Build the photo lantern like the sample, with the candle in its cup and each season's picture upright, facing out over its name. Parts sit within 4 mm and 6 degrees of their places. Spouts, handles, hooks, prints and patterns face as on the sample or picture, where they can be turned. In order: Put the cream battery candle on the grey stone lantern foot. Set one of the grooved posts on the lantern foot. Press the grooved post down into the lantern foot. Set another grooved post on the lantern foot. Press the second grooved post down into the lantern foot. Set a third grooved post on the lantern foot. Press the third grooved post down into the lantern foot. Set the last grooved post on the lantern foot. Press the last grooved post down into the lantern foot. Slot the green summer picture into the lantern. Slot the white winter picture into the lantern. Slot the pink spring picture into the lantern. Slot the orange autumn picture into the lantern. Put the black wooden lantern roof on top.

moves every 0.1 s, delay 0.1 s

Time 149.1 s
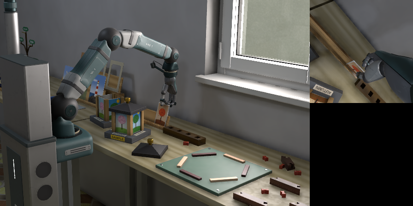C515 R507645784458580456555561558009t516545622i523567597m505570604e451560732

R490508492
R490503491
R491500492
R493499494
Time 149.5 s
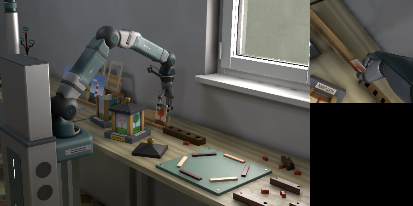C515 R503648780459580456555560558009t516545622i523567597m505570604e449558730

R496499497
hold
hold
Rt501507497
hold
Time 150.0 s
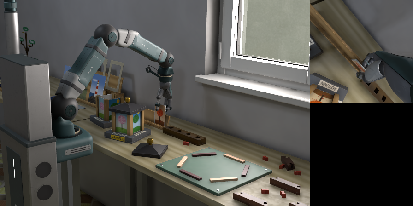C515 R502648779459580456555560558008t517545622i523567597m505570604e448556729

Rt501507497
Rt501507497
Rt502507497
Rt502506496
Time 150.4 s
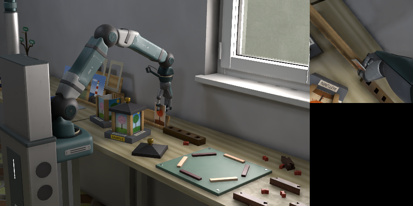C515 R502648779459580456555560558000t518555618i523567597m505570604e448556729

Rt502506496
Rt501506496
Rt501506496
hold
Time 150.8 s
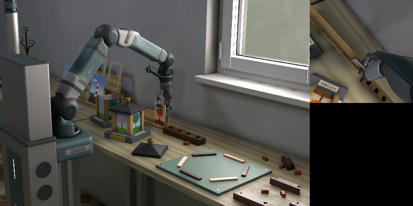C515 R502648779458580456555560558000t519559616i523568597m505570604e448556729

hold
R500487500
R499472500500499500500
R495461502500495500500
R491458505500490500500
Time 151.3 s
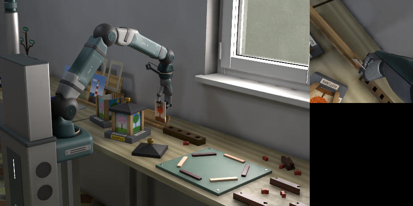C515 R502642779459580456555560558000t520559615i523568597m505570604e446555728

R489465506500480500500
R489475506500472500500
R488482508500468500500
R486485509500468500500
